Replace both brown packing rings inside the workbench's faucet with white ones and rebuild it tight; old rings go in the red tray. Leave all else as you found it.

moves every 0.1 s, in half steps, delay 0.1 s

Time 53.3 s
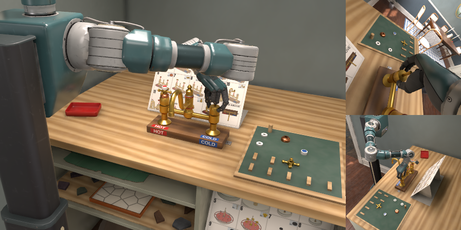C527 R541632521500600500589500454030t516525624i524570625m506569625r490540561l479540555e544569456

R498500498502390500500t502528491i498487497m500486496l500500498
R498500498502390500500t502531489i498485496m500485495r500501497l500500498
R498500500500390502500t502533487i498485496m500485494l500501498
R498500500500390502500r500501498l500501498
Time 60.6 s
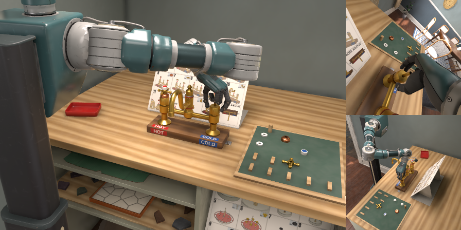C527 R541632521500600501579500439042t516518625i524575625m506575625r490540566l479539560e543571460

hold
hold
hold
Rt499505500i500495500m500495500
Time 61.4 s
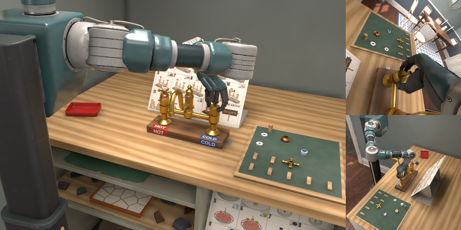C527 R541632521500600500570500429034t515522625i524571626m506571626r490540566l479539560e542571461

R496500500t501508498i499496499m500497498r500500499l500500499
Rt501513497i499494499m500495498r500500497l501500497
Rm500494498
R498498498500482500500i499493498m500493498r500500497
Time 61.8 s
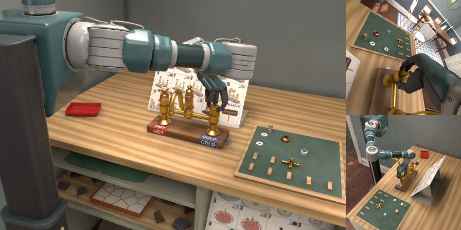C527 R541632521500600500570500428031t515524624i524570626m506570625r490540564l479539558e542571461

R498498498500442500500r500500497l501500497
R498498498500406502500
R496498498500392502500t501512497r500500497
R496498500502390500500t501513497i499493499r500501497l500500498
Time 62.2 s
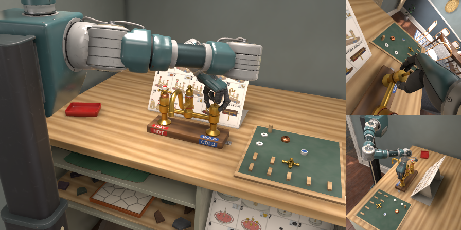C527 R541632520499600500595500469031t515524624i524570625m506569625r490540560l479539555e544569455

R496498500502390500500t500515497i499492499l500500498
R496500500500390500500t500516496m500493498r500501498l500500498
R496500500500390500500t501517496i499491498m500492498l500501498
R496500498502394502500r500501499
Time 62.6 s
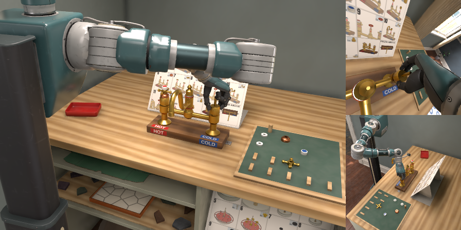C527 R541632521500600499588500548031t515524624i524570626m506569625r490541557l479540553e547564436

R496500498502404502500
R496500498500412502500t501517496r499501499l500501499
R496500500500422502500
R496500498502430502500
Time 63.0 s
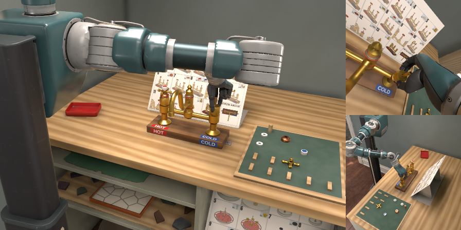C527 R541632520501600499531501595031t515524624i524569625m506569625r490542556l478541551e546559419

R496500498502436502500r500502499l500501500
R496500500500438502500
R496500500500436500500
R496500500500434500500
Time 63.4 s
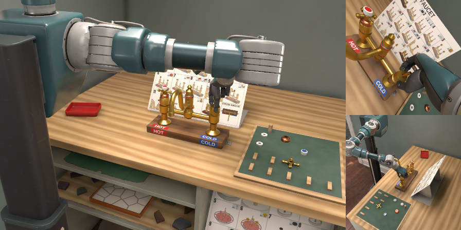C527 R541632520500600500484500599031t515524624i524569625m506569625r490543555l478542551e546559419

R496500500500434500500
R496500500500424502500
R496500500500412502500e508514557
R496500500500402502500
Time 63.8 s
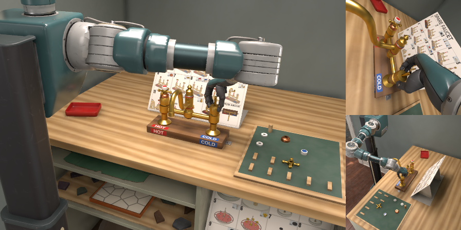C527 R541632520500600500435500576030t515524624i524569625m506569625r490543555l478542551e547561428

R496500500500394500500e503516589
R496498498500390500500t499518495
R496498498500388500500
R496498500498388500500
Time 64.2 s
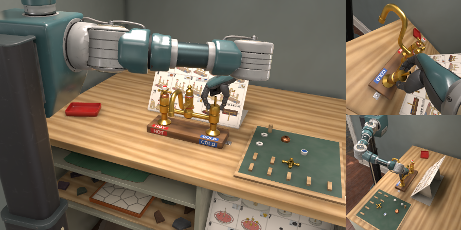C527 R541632521500600501400500508030t516524624i524569625m506569625r490543555l478542551e546565446

R496498500498388500500e480508596
R496498500498388500500
R498498500498388498500
R498498498498388498500e482496560
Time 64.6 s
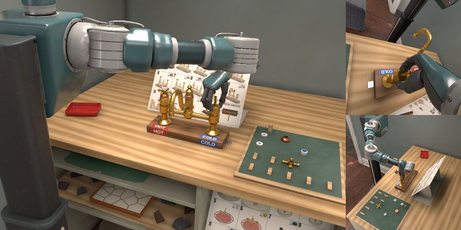C527 R541632521499600501426500433030t516524624i524570625m506569625r490543555l478542551e542566463

R498498498498388498500t498517496i499491498
R498496500498414498500
R498496500498456498500
hold
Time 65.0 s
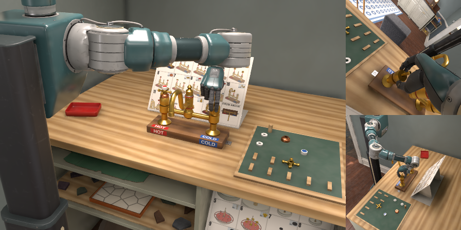C527 R541632521499600500476500403030t515524624i524570625m506569625r490543555l478542551e541565469

hold
Rt499513497i499493499m500494498
Rt500504499i500498499m500498499
Rt500499500i500501500m500501500
Rt500498500i500501500
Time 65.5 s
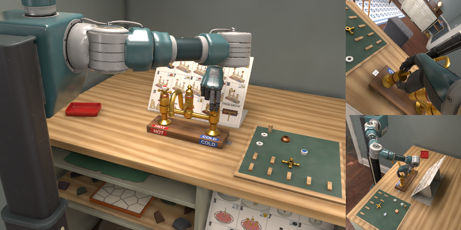C527 R541632521500600500477500403034t515523624i524572626m506571626r490543555l478542551e540565469

Rt500498500i500501500m500501500
Rt500498500i500502500m500502500
Rt500496500i500504500m500505500r500499501l500499501
Ri499503500r500499502l500500503
Rm500502500r500498506l500499504
Rr500499504l501498506
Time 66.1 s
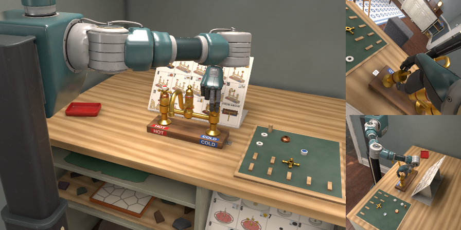C527 R541632521500600500477500403042t515519624i524575626m506576626r490542557l478542553e540565469

R496500498500508500500r500498506
R496500498500544500500r500499505l501500502
R498500498500586498500l500500502e506504485
R498498496500606498500r500500502
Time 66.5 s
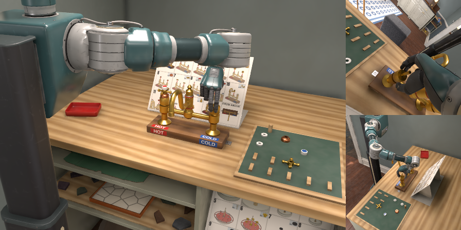C527 R541632521500600500465500406042t515518624i524576626m506576626r490540564l478540558e541566468

R498498496502610500500r500500501
R496498498502610500500l501499501
R496498498500610500500e518494425
R496498498500610500500
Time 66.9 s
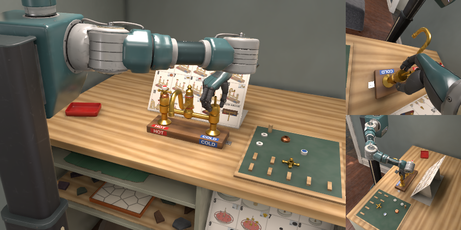C527 R541632521500600500405500469042t515518624i524576626m506576626r490540566l479539560e545566454

R496498498502610498500
R496500498502612498500
R496498498502610500500
R496498498502602500500
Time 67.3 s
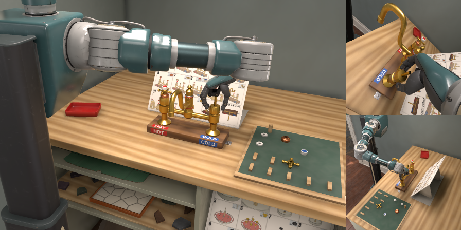C527 R541632520500600499412501548042t515518624i524576626m506576626r490540566l479539560e547563434

R496498500502596498500
R494500499502586498500
R494498499502574498500
R494498497500566498500
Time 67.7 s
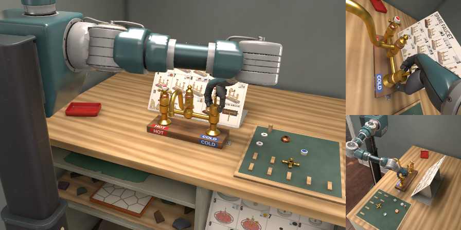C527 R541632521500600499461501592042t515518624i524576626m506576626r490540566l479539560e546560421

R496498498500564500500
R496498500502566500500
R494498499502566500500
R496498500500566498500
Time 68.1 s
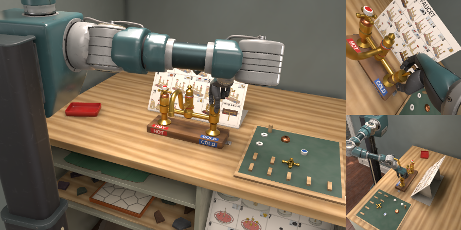C527 R541632520500600500508500600042t515518624i524576626m506576626r490540566l479539560e545559418

R498498500498572498500
R498498500500580498500
R498498500500586498500
R498498500500598498500e509518569
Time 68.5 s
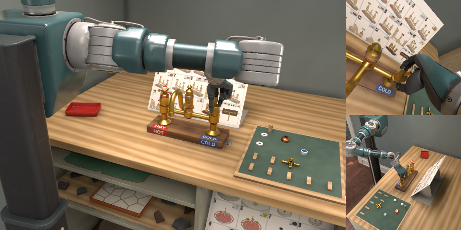C527 R541632520500600500552501585042t515518624i524576626m506576626r490540566l479539560e546560422

R498498500500606498500
R498498502498610498500
R496500498498612500500e496522600
R496498498498612500500
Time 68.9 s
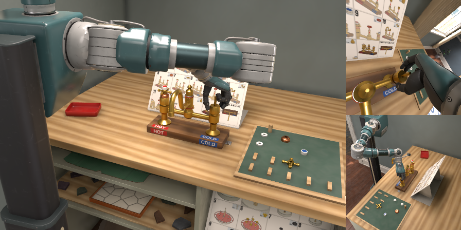C527 R541632521499600501599500517042t515518624i524576626m506576626r490540566l479539560e547566444

R496498498496610498500
R496500498496610500500
R496500498498596500500e481518564
R496498498498556500500
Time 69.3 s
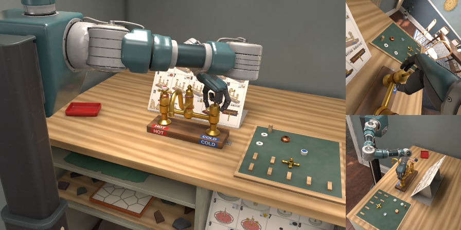C527 R541632521500600501580500440042t515518624i524576626m506576626r490540566l479539560e543570459

R496498498498520500500
hold
hold
Rt500504500i500495500m500495500
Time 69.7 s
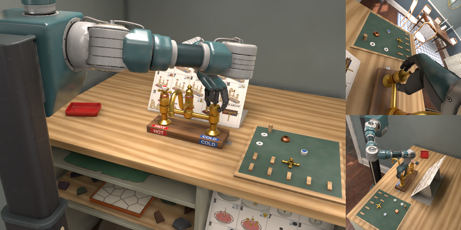C527 R541632521501600500570500428042t515518624i524576626m506576626r490540566l479539560e542570461

Rt500505500i500494500m500494500
R496498498i500494500m500494500
Rt500504500i500494499m500494499
Rt500501500i500498499m500498499
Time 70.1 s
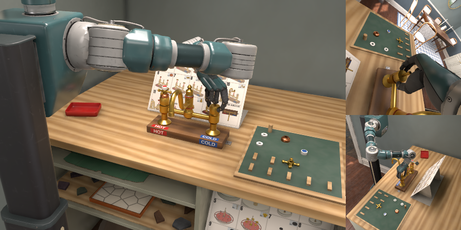C527 R541632521500600500570500428034t515522624i524571626m506571626r490540566l479539560e542571461

Rt501508499i499495499m500496498r500500499l500500499
Rt501515496i499493498m499493497r500500497l500500497
Rt501517496i499491498m499491497l501500497
R498498500500486500500t501517496i499490498m500490497r500500497
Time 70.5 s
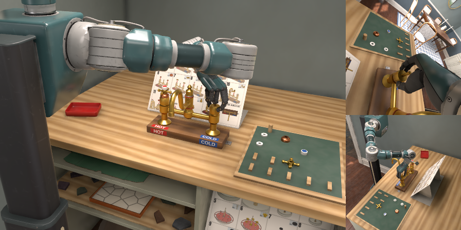C527 R541632521500600500570500428031t515524624i524570625m506570625r490540563l479539557e542571461

R498498498500446502500r500500497l501501497
R498498498500408502500i499490498m500491497
R496498498502392500500r500500497l500500498
R496498500502390500500r500500497l500500498
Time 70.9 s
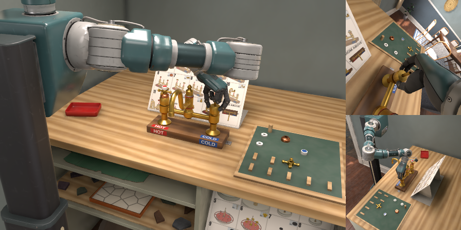C527 R541632520500600500595500467031t515524624i524569625m506569625r490540561l479540555e544569455

R496498500500390500500
R496500500500390500500
R496500498500390502500r500501498l500501498
R496498498502394502500
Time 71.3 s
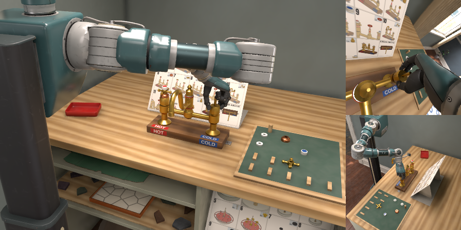C527 R541632521500600499584500555030t516524624i524569625m506569625r490540558l479540552e547563431

R496500498502404502500
R496500498502412502500m500492498r499502499l500501499
R496500498500420502500
R496500498500428502500
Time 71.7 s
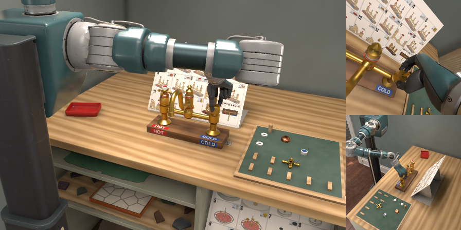C527 R541631520501600499538500593030t515524624i524569625m506569625r490542556l478541551e546559421

R496500498502434502500
R496500498502436502500
R496500498500436500500
R496500500500436500500
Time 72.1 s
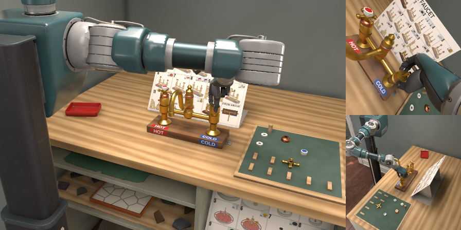C527 R541631520500600500484500599030t515524624i524569625m506569625r490542556l478542551e546559419

R496500500500434500500
R496500500500424502500
R496500500500412502500e508514559
R496498500500400502500
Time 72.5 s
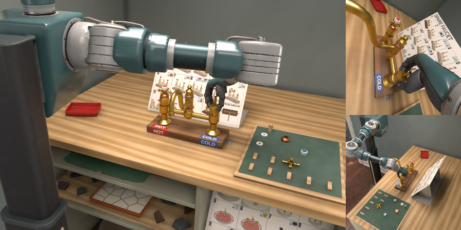C527 R541631520500600500435500576030t516523624i524568625m506568625r490542556l478542551e547561427

R496498500500394500500e504518593
R496498500500390500500t499517496r500501500
R498498500500388500500
R498498500500388500500
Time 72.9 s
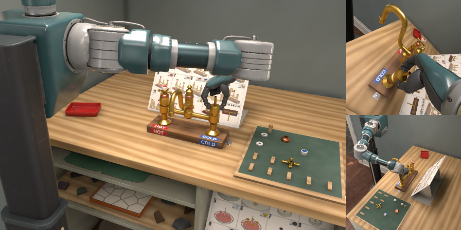C527 R541631520500600501400500507030t516523624i524568625m506568625r490543556l478542551e546565447

R498498500498388500500e480506598
R498498500498390500500
R498498500498390498500
R498498500500388498500e482496558
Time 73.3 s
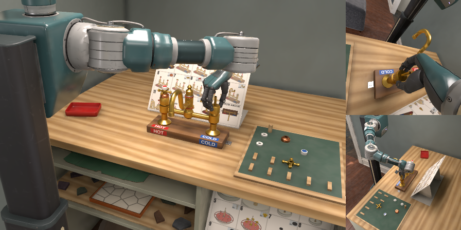C527 R541632520499600501419499441030t516524624i524569626m506568626r490543556l478542551e543566460

R498498500500388498500t497517496m501493498
R498496500498414498500
R498496500498456498500
hold
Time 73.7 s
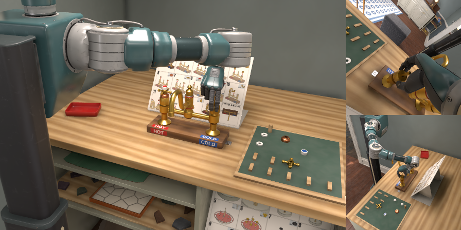C527 R541631520499600500476500403030t515524624i525569626m507569626r490543556l478542551e541565468

hold
R496498500t499513497i498493498m500494498
Rt500504499i499498499m500498499
Rt500499500i500501500m500501500
Rt500499500i500501500m500501500
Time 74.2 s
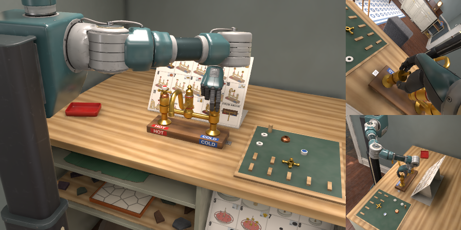C527 R541631521499600500477500403032t515523624i524570625m507570626r490543556l478542551e541565469

Rt500498500i500501500m500502500
Rt500498500i500502500m500502500
R498498498t500495500i500505500m500505500r500499501l500499501
Rt500497500i499505500r500500503
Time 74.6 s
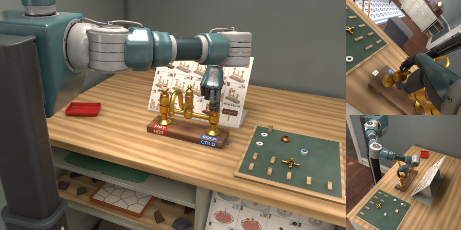C527 R541631521500600500477500403037t515521624i525573626m507573626r490543556l478542551e540565469

Ri499502500r500498506l500499504
Rm500500499r500499504
R498498498500508500500r500497504l501499506
R498500498500544500500r500498503
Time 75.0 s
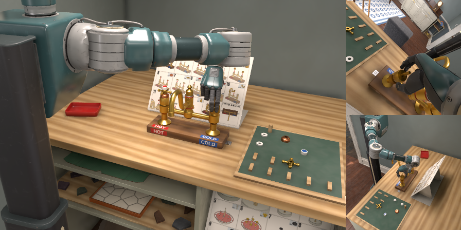C527 R541631521500600500477500403042t515518624i524576626m507576625r490541561l478540555e541565469

R496500498500586498500r500499503l501499504e505506486
R498500498500606498500
R498498496500610500500r500501502
R496498496500610500500
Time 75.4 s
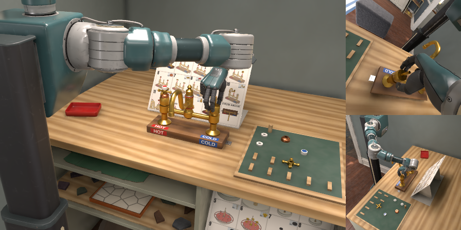C527 R541631521500600500432500427042t515518624i524576626m507575625r490540565l479539559e542566465

R496498498502610500500e520494424
R496498498502610498500
R496498498502610498500
R494498497502610500500
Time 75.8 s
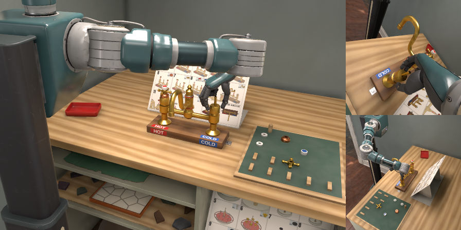C527 R541631520501600499400501509042t515518624i524576626m507575625r490540566l479539559e547565444

R496498500502610500500
R496498500502604500500
R496498498502596498500
R496498498500586498500
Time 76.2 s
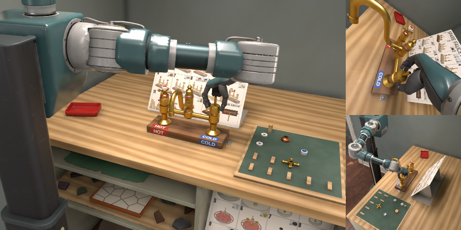C527 R541631521500600499429501571042t515518624i524576626m507575625r490540566l479539559e547562429

R494500499500574500500
R494500499502566500500
R494498499502564498500
R496498498500566498500
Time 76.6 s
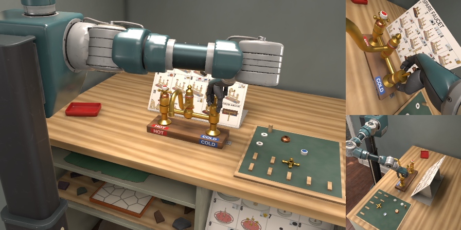C527 R541632521500600499478501598042t515518624i524576626m507575625r490540566l479539559e546559420

R496498500500566500500
R496498500500566498500
R496498500500570498500
R498498500502580498500
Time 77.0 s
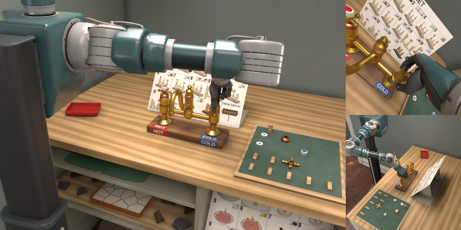C527 R541632520500600499532501595042t515518624i524576626m507575625r490540566l479539559e546559420

R498498500500588498500
R498498500500598498500e509516571
R498498502500606498500
R498496502498610498500
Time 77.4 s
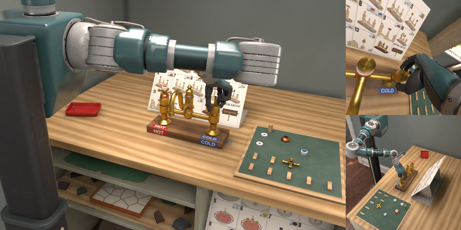C527 R541631520500600501584500554042t515518624i524576626m507575625r490540566l479539559e547563433

R496500498498610500500e496520600
R498500498498610500500
R498498498496612500500
R496498498496612500500
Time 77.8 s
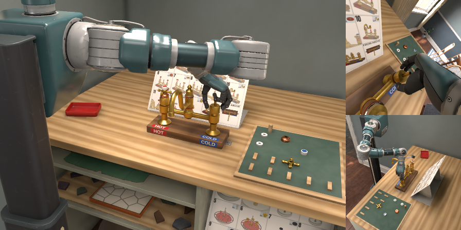C527 R541631521500600501597500476042t515518624i524576626m507575625r490540566l479539559e545568453

R496498498498596500500
R494500497498556500500e491506531
hold
hold
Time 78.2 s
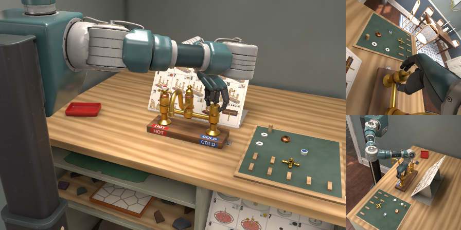C527 R541631521500600500570500429042t515518624i524576626m507575625r490540566l479539559e543570461

R498498498
hold
hold
R498500500
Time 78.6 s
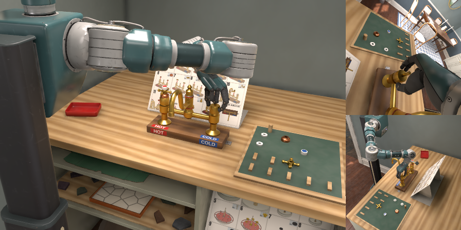C527 R541631521500600500570500429042t515518624i524576626m507575625r490540566l479539559e543570461

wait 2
Rt500501500i500498500m500499500
Rt500505500i500494500m500495500
hold
Rt500505500i500494500m500495500
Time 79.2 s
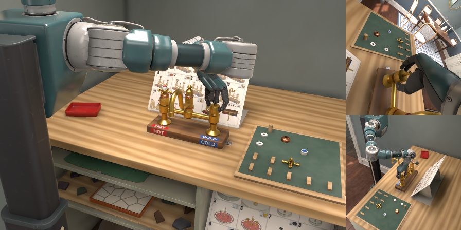C527 R541631521500600500570500429039t515520624i524573626m507574625r490540566l479539559e543570461

Rt500501500i500499500m500498500
Rt500505499i500496499
Rt501512497i499494498m499495498r500500497l500500498
Rt501517496i499491498m499492498l501500497
Rm500493497r500500497
R498498498500470500500t502516496i499490498m500492498r500500497l501501497
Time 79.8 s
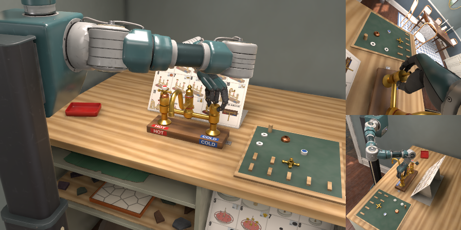C527 R541632521500600500570500429031t515524624i524570625m506570625r490540564l479539558e543570461

R498498498500428500500r500500497
R498496498500400500500t502516496r500500497l500500498
R498496498500394502500t501517496r500500497l500500498
R498498500502394502500
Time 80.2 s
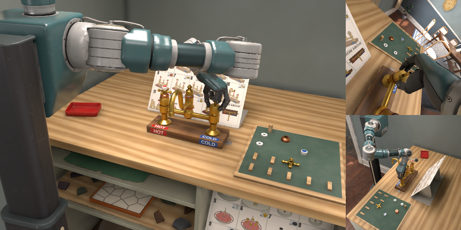C527 R541631521500600499597500475030t516524624i524568625m506569625r490540560l479540554e546567449

R496498500502392500500r500501497l500501498
R496496498502392500500
R498498498500394502500
R498498500502398502500r499501499l500501499
